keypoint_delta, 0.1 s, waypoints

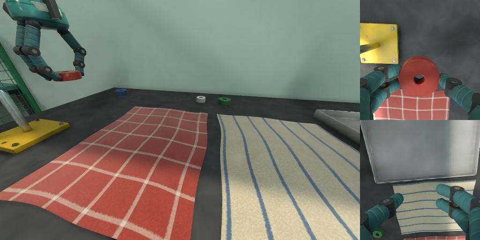R 378 -48 154, 0 100 -1, -26 0 -96, 46, tips 0 -33 145, 12 31 147, -12 31 147. L -285 37 321, 0 100 1, 24 0 97, 49, tips 0 33 145, 12 -33 147, -12 -32 146. Base. Head 14 29. Camera 162, 0 48 88, 100 0 0

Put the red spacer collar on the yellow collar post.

R500500500502499504499499495t500500500i500500500m500501500 L455488418497500483503499512t500483496i500514497m500514497 B500500500 E495499
